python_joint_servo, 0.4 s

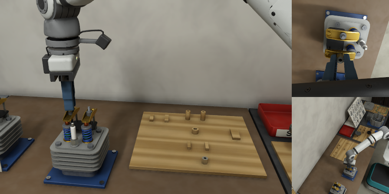R joints -54 44 69 0 67 132, 446 535 170, 0 0 -100, -98 -21 0, 13. Torso joints 534. Base. Camera -137 285 450, 91 12 -40, 13 -99 0
arm.servo_j([-0.945, 0.770, 1.210, 0.002, 1.162, 2.304])
arm.gripper.move(0.013)
torso.move(0.534)
base.move(0.000, 0.000, 0.000)

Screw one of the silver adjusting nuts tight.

arm.servo_j([-0.945, 0.770, 1.210, 0.003, 1.160, 2.945])
arm.gripper.move(0.000)
